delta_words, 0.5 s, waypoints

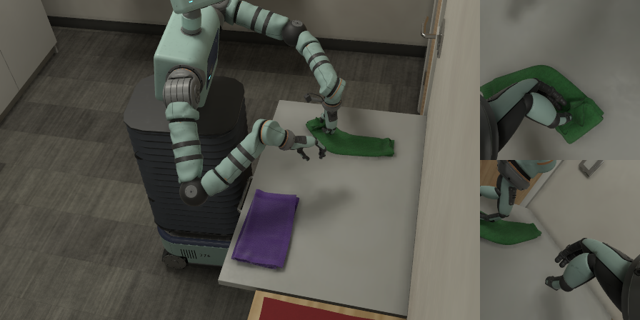R 100 1421 1335, 30 95 2, 95 -30 3, 31, tips 13 18 105, 18 61 105, 3 61 105. L 153 1504 1562, -24 77 59, -29 -64 72, 15, tips 13 -25 104, 18 -53 105, 4 -53 105. Base. Camera 2320, -7 73 68, 100 10 0

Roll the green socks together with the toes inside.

R right 0 close 1t500500500i500500500m500500500 L right 2 up 45 near 6 tipnear 22 tipright 9 open 15t500508500i500492500m500492500 B500500500
